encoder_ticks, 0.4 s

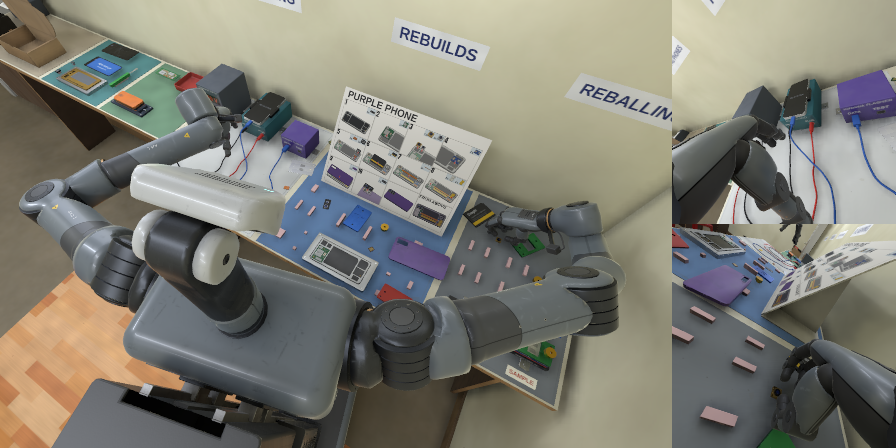R joints 65 79 -111 53 -8 63 67, 553 -491 14, 0 0 -100, 44 90 0, 8, tips 17 29 107, 25 63 109, 6 44 75, -13 40 67. L joints 24 77 -26 118 47 -76 65, 580 359 142, -1 0 -100, -93 -37 1, 96, tips 17 13 122, 29 -106 123, 6 -107 125, -18 -107 121. Torso joints 621. Base. Camera -36 -150 843, 51 14 -85, 28 -96 1
2791,2947,786,2651,1954,2766,2812,8,17,29,107,25,63,109,6,44,75,-13,40,67,2326,2929,1750,3392,2587,1186,2788,96,17,13,122,29,-106,123,6,-107,125,-18,-107,121,621,0,0,2048

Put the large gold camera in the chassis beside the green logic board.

2776,2927,786,2628,1961,2772,2801,9,17,29,107,25,63,109,6,44,76,-13,40,68,2326,2929,1751,3393,2587,1186,2788,96,17,13,122,29,-106,123,6,-107,125,-18,-107,121,621,0,0,2048
